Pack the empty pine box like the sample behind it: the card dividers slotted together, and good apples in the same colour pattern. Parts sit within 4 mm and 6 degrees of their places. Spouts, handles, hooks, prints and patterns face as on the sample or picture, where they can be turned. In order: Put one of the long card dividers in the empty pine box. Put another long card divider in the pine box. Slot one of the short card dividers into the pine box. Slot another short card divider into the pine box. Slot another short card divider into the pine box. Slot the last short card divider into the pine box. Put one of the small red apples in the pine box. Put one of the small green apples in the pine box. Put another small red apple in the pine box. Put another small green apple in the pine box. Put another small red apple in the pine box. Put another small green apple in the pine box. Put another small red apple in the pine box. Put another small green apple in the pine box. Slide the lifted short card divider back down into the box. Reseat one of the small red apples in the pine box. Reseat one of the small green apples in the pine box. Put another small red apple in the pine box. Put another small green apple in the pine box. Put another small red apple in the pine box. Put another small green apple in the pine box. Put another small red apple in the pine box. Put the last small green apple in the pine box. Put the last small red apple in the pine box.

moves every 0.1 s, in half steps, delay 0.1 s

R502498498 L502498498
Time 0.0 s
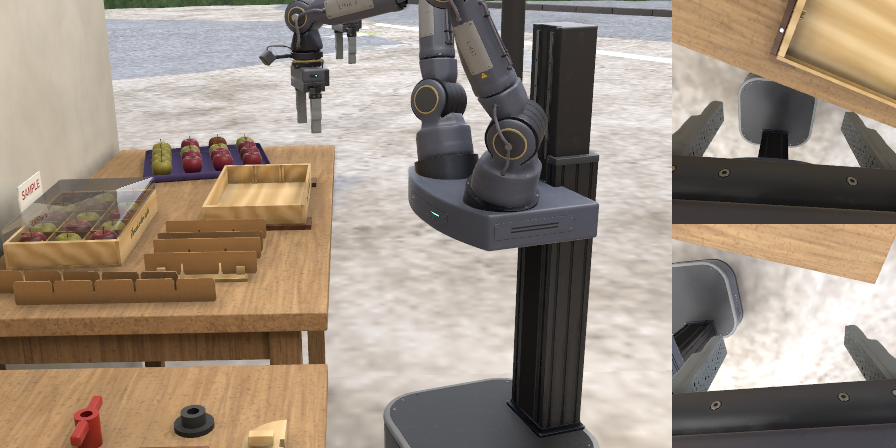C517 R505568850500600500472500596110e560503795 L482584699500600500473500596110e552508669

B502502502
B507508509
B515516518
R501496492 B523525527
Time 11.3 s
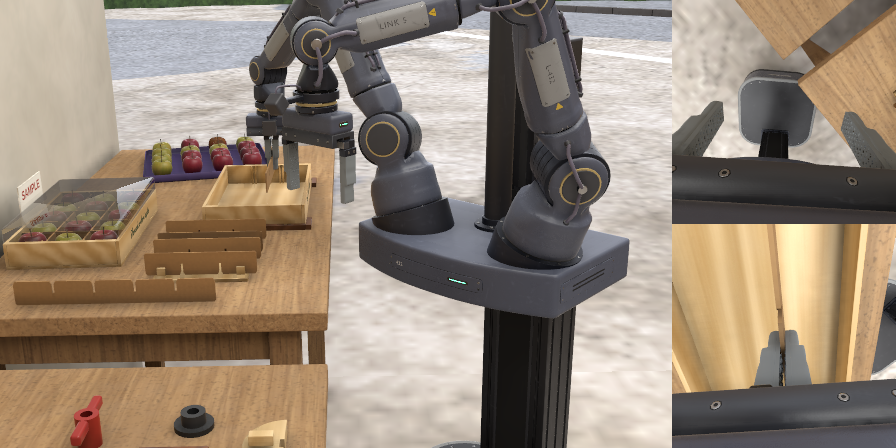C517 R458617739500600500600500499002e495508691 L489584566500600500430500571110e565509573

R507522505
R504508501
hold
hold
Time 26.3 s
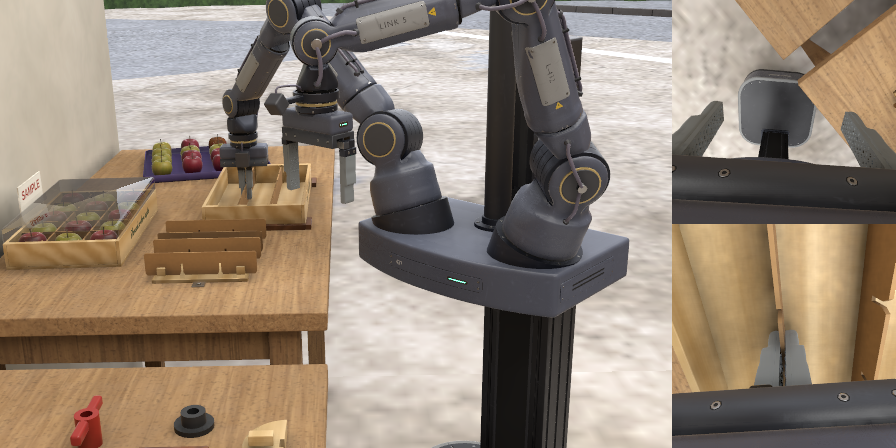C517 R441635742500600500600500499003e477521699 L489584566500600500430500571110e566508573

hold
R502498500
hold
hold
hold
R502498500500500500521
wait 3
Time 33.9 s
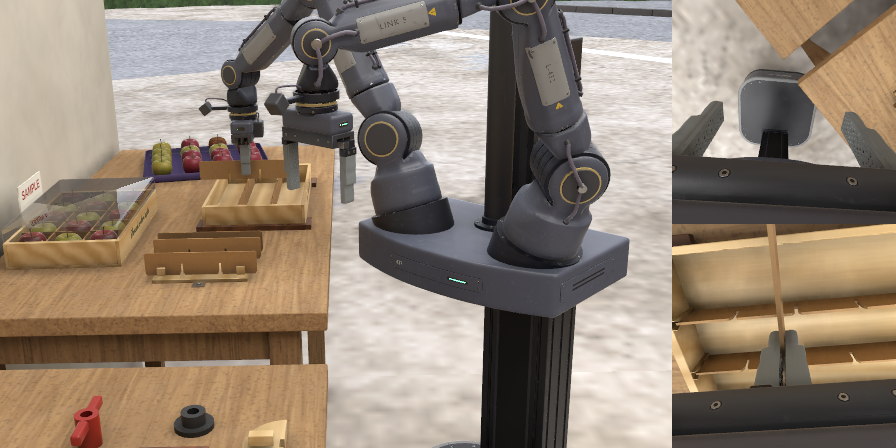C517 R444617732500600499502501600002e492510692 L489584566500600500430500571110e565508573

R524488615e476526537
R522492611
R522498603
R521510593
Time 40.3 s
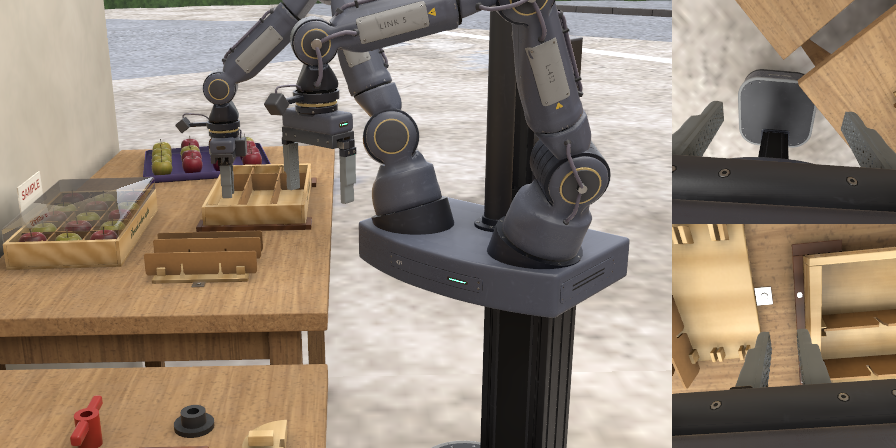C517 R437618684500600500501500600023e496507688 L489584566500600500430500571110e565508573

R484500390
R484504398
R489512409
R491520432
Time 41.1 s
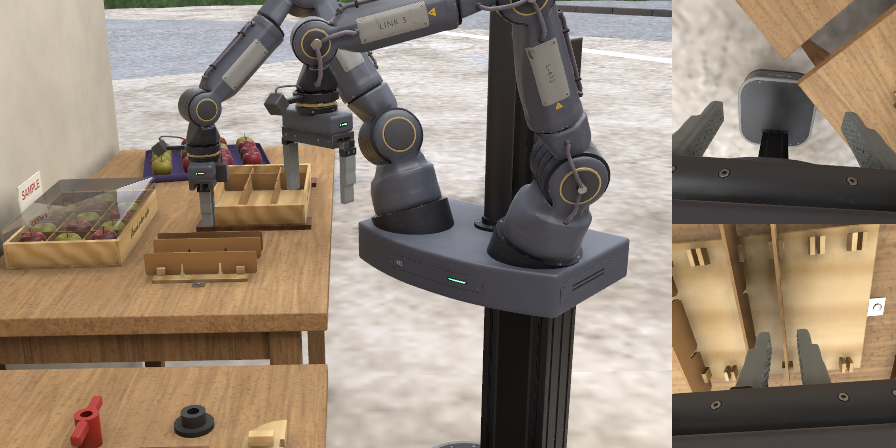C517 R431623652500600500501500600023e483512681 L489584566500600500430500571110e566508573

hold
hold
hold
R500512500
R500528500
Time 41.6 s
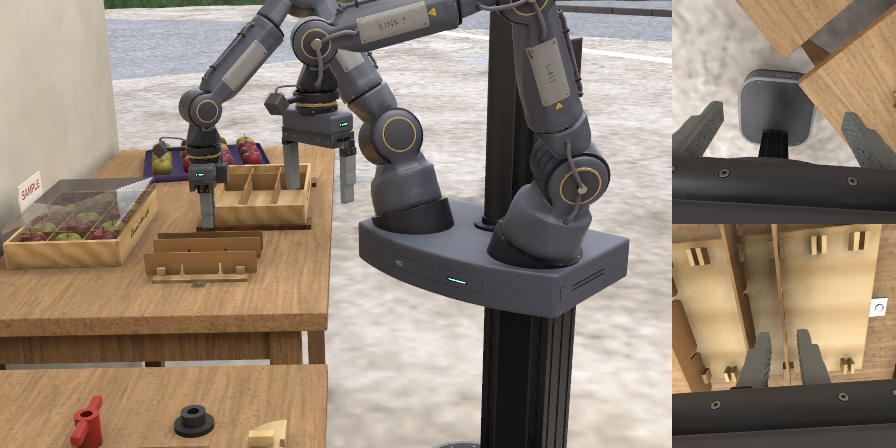C517 R432623652500600500501500600023e483512681 L489584566500600500430500571110e566508573

R502544500e470518497
R504548501
R502540500
R502528500
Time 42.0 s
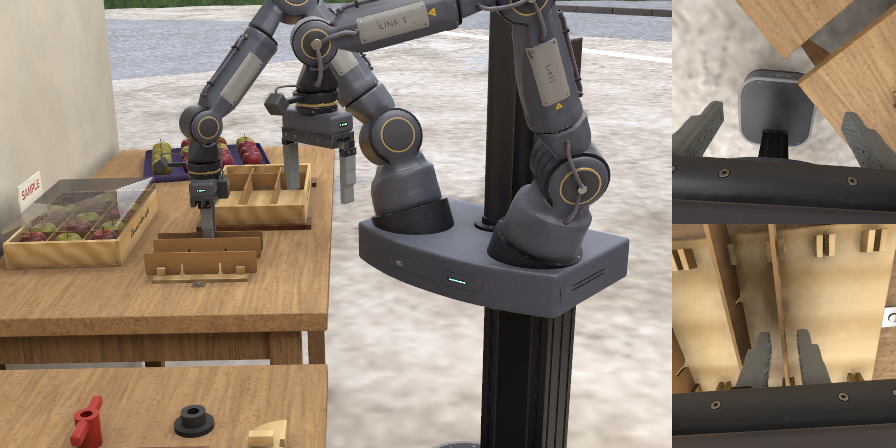C517 R431632652500600500501500600023e477515680 L489584566500600500430500571110e566508573

R502514500
hold
hold
R502498498500500502477
hold
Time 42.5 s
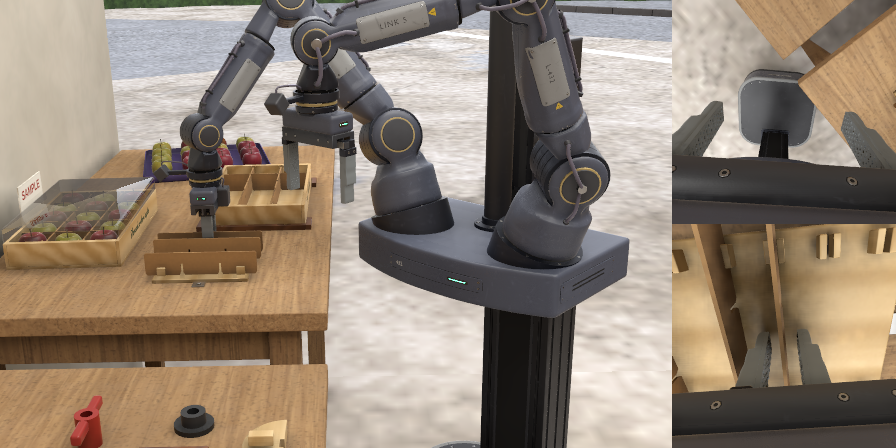C517 R431635652500600500501500600023e475516679 L489584566500600500430500571110e566508573

hold
hold
hold
hold
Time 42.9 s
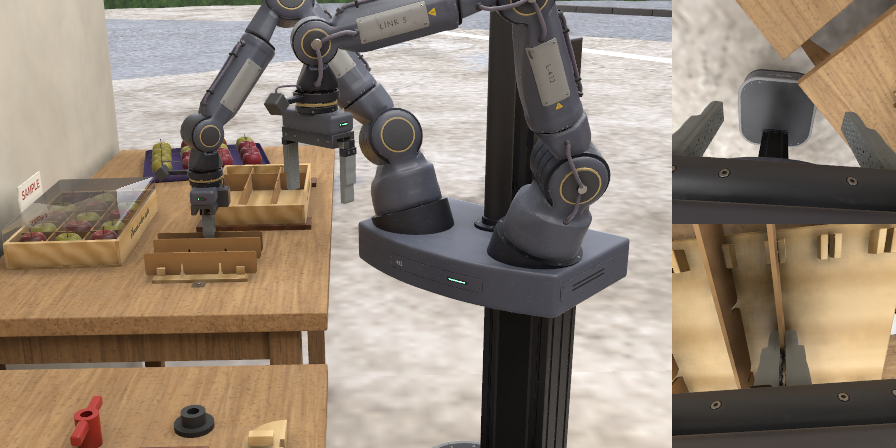C517 R431635652500600500501500600003e475516679 L489584566500600500430500571110e566508573

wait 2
R502474502
R503452507
R509438532
R514440563
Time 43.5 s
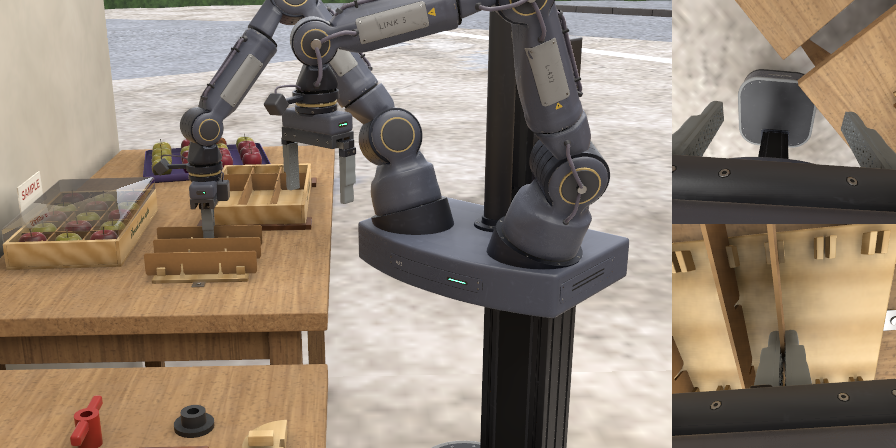C517 R431632652499600500501500600002e478514680 L489584566500600500430500571110e566508573

R519452592
R523470605
R526480616
R525484618
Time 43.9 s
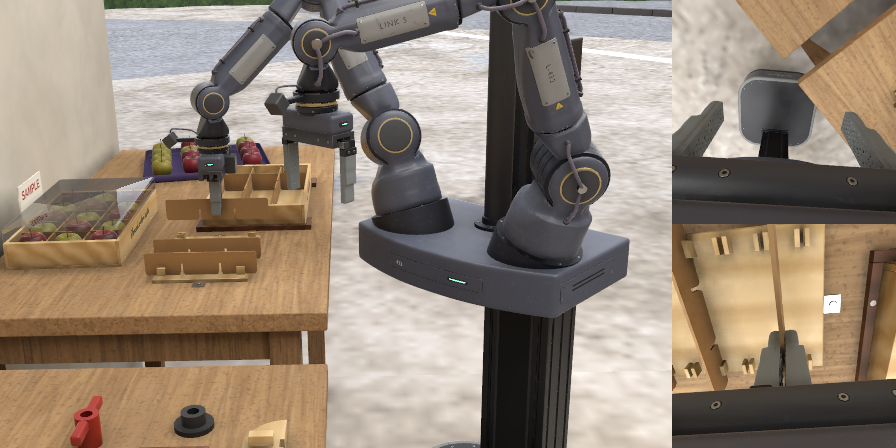C517 R434621669499600500501500600002e490509686 L489584566500600500430500571110e566508573

R524488613
R526488616
R524488615
R524488615
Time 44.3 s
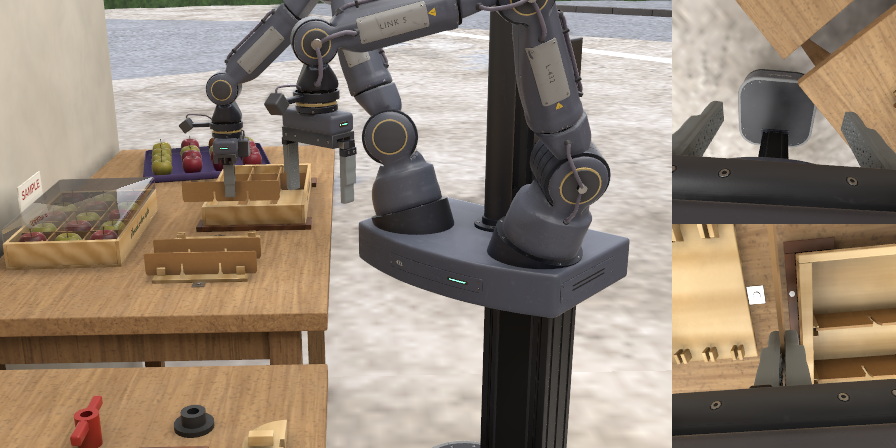C517 R439619692500600499501501600002e497507689 L489584566500600500430500571110e565508573

R523488617
R526488616
R525486618
R526488616
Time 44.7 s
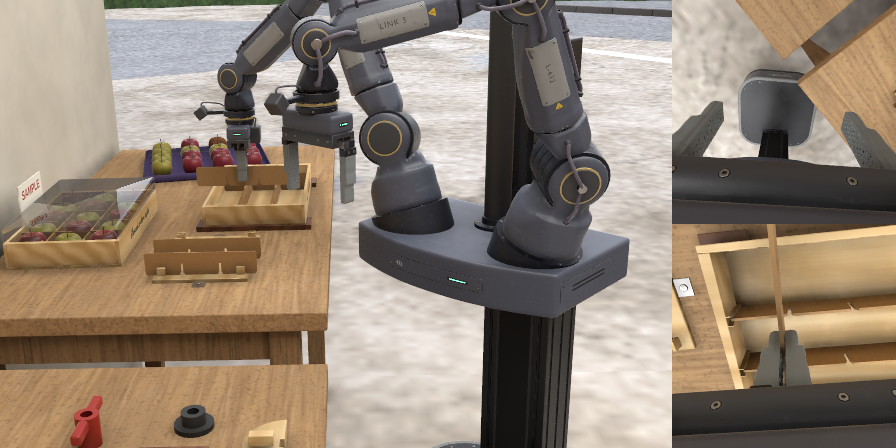C517 R443617713500600499501501600002e497507690 L489584566500600500430500571110e565508573

R524490613
R523498605
R521510595
R518522578
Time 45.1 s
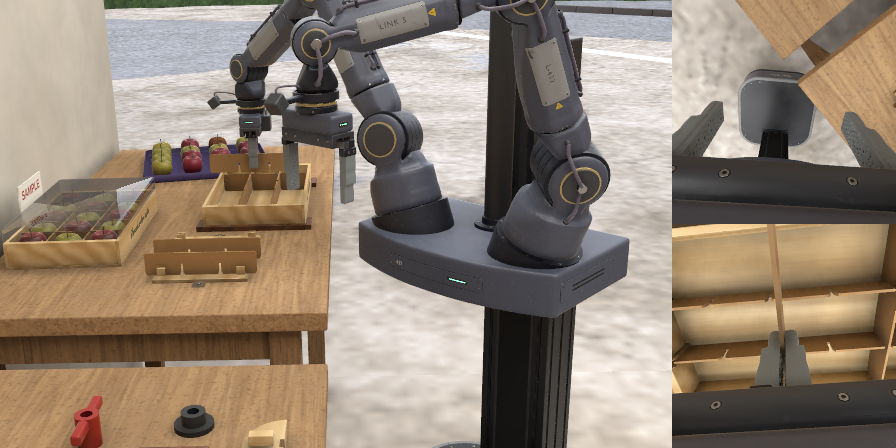C517 R447615737500600499501501600002e492510693 L489584566500600500430500571110e565508573

R512532551
R508534526
R505522507
hold
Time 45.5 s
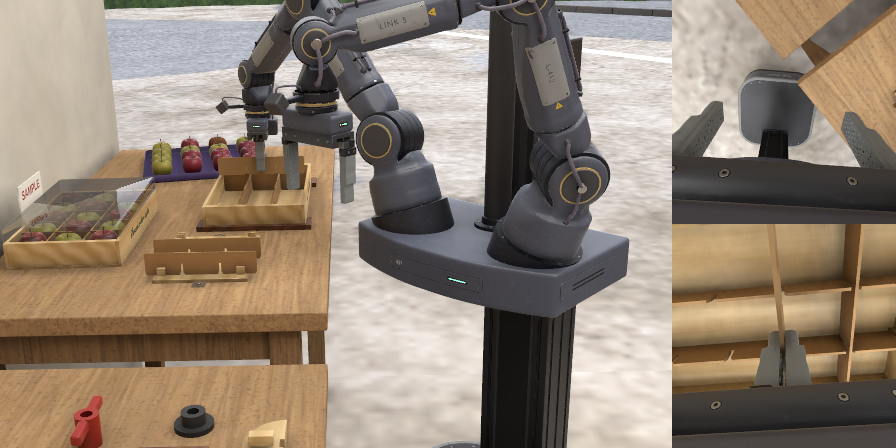C517 R450621751500600500501500600002e486515699 L489584566500600500430500571110e566508573

hold
hold
R500500498
R500502498
R502506498
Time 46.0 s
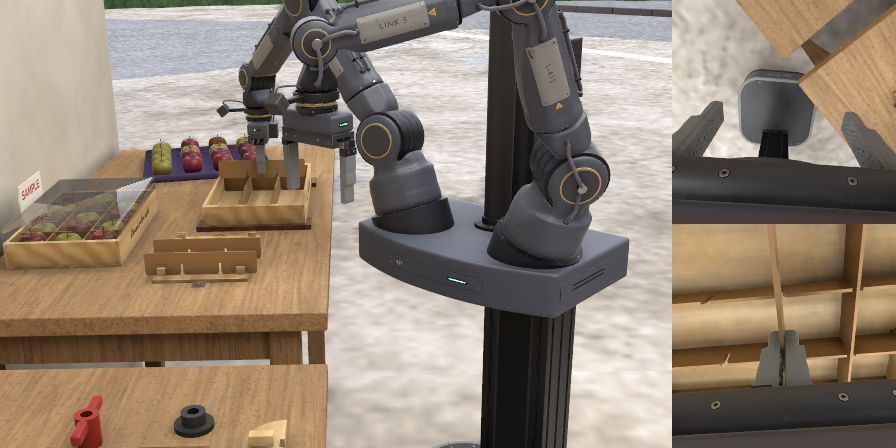C517 R450622751500600500501500600002e485516699 L489584566500600500430500571110e566508573

R502508498
R502508500
R502506500
hold
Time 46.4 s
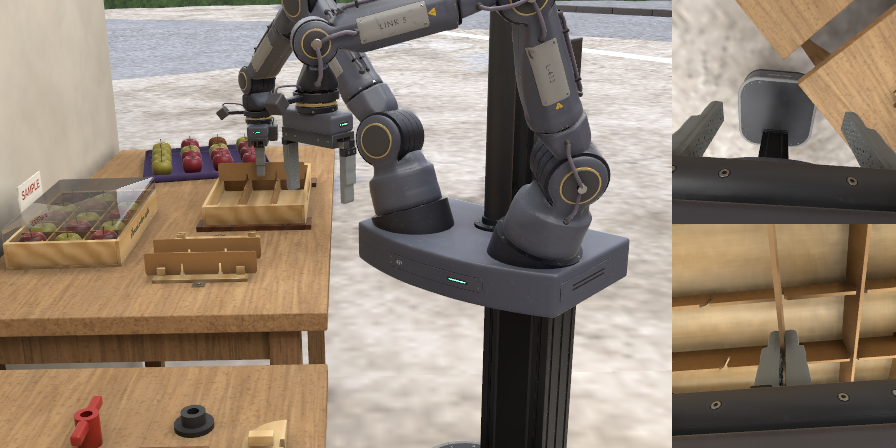C517 R450624751500600500501500600002e484517699 L489584566500600500430500571110e565508573

hold
hold
R502512500
R502526500
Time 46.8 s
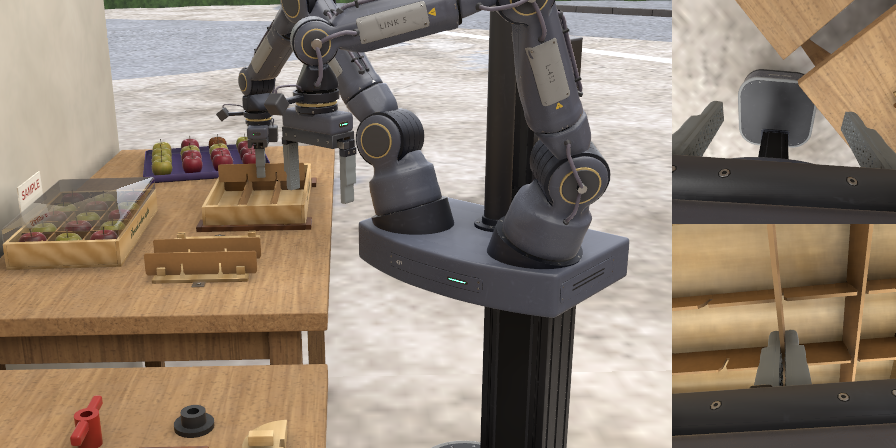C517 R450624751500600500501500600002e484517700 L489584566500600500430500571110e565508573

R502534500
R502534498
R502534498
R502532498
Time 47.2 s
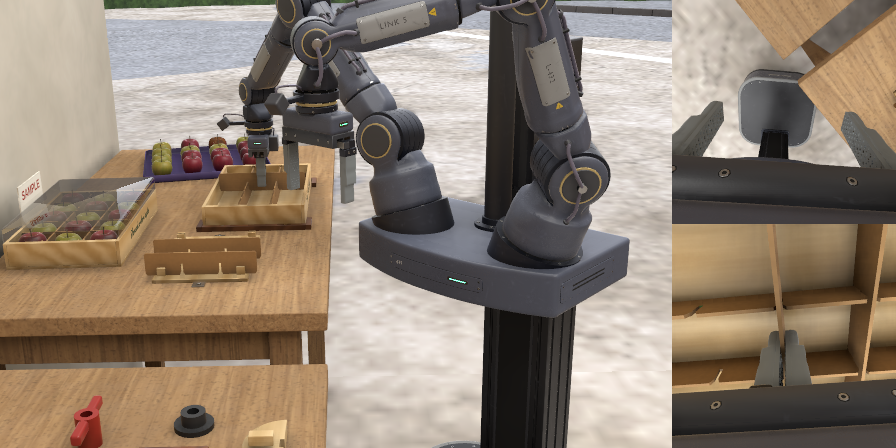C517 R450631751500600500501500600002e481519701 L489584566500600500430500571110e565508573

R502526498
R502518498
hold
hold
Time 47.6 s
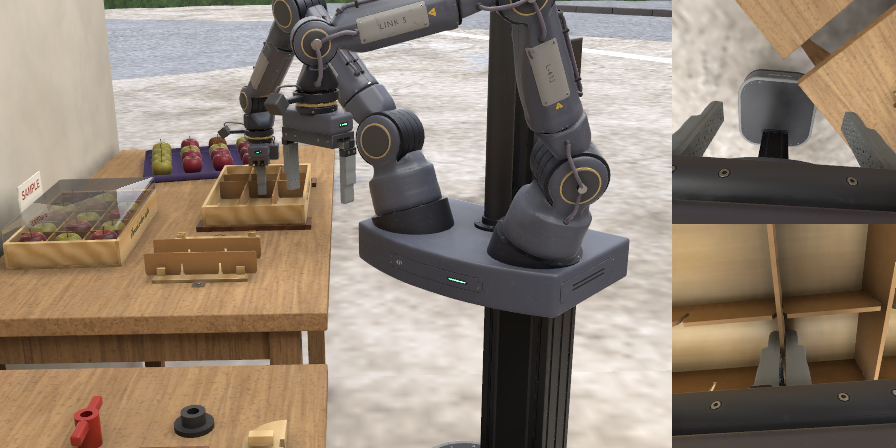C517 R450635751500600500501500600003e479522703 L489584566500600500430500571110e565508573

R502498500
hold
hold
hold
R502498500500500500521
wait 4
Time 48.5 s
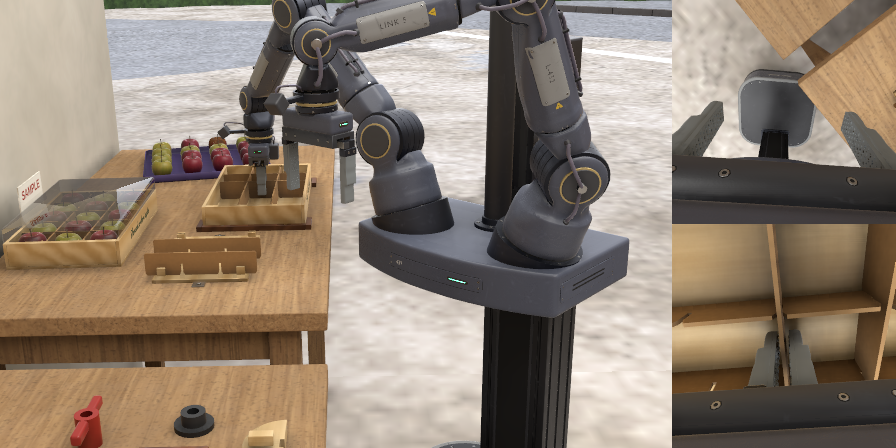C517 R450635751500600500501500600016e479522703 L489584566500600500430500571110e566508573

hold
hold
R502482498
R502460498
R500438488
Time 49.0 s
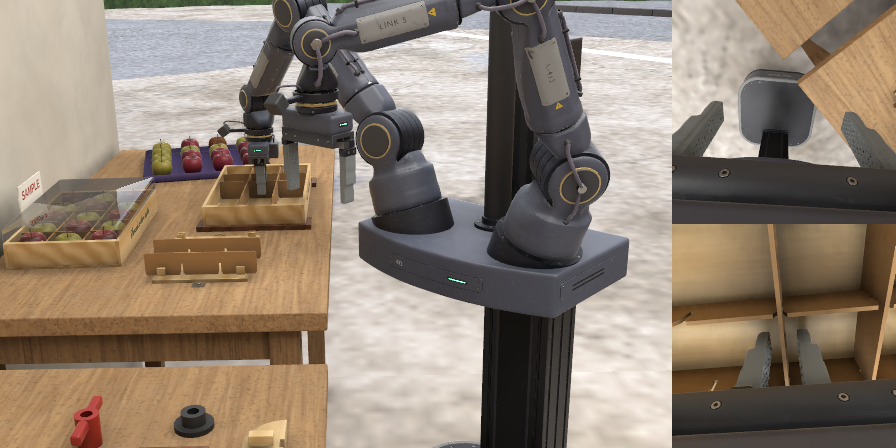C517 R450633751500600500501500600023e480521703 L489584566500600500430500571110e566508573

R498430475
R493438444
R488456413
R484476390
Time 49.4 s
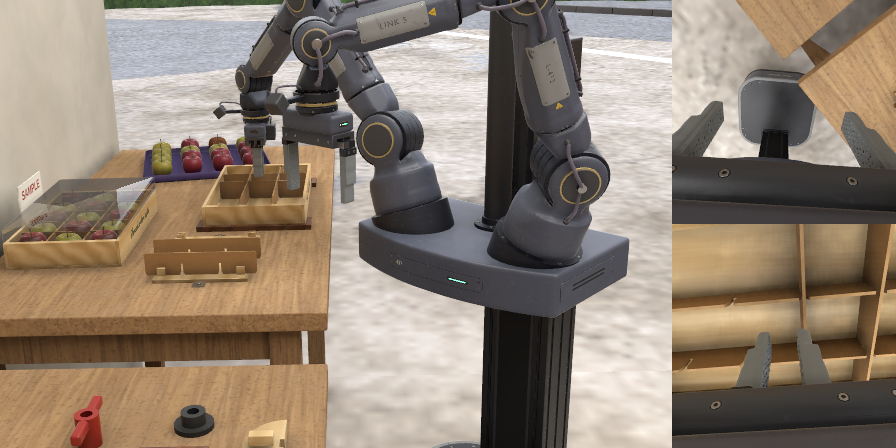C517 R449621743500600500501500600023e486514697 L489584566500600500430500571110e566508573

R482488386
R483494384
R482496386
R483496384
